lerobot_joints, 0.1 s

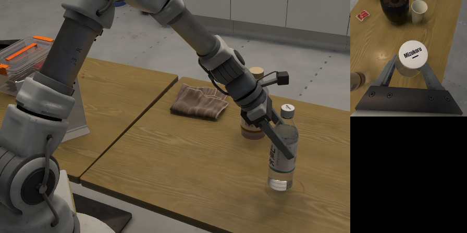R joints -33 37 -16 106 125 -23 100, 588 97 133, 51 -29 -81, -49 -87 0, 60. Torso joints 243. Camera 110 -642 801, 23 80 -56, 95 -31 -6
{"j1.pos": -32.9, "j2.pos": 37.1, "j3.pos": -15.6, "j4.pos": 106.4, "j5.pos": 125.5, "j6.pos": -23.0, "j7.pos": 100.0, "grip.pos": 75, "t1.pos": 243.0}

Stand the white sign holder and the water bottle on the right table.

{"j1.pos": -30.4, "j2.pos": 32.8, "j3.pos": -12.2, "j4.pos": 105.8, "j5.pos": 128.3, "j6.pos": -27.1, "j7.pos": 94.7, "grip.pos": 62, "t1.pos": 243.3}
